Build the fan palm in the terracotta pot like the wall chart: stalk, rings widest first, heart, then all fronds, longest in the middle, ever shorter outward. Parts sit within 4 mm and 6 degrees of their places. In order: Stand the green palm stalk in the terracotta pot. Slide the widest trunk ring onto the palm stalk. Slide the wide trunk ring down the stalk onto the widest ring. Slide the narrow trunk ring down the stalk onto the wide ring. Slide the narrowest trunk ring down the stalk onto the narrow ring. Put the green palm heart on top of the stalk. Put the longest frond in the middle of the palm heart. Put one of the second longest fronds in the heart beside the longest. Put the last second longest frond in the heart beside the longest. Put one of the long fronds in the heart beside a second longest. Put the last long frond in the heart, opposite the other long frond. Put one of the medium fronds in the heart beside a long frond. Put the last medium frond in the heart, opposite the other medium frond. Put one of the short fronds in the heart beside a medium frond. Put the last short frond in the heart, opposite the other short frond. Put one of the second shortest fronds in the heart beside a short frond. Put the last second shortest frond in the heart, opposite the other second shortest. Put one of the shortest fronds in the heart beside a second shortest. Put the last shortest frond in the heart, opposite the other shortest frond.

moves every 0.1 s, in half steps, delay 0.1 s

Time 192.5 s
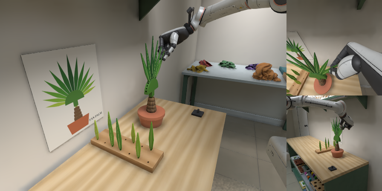C524 R524541474463578449422504562000t522552677i524571678m509564589r485561579l469559573e613480394

R499506490
R499504490
R500500494
hold
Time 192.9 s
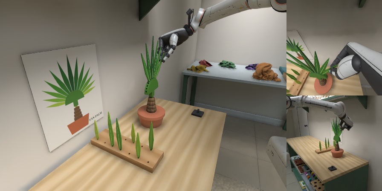C524 R524543473463578449422504562000t522552677i524571678m509564589r485561579l469559573e613480393

hold
hold
hold
Rt503517495i501493498
Rt501506499i500498500
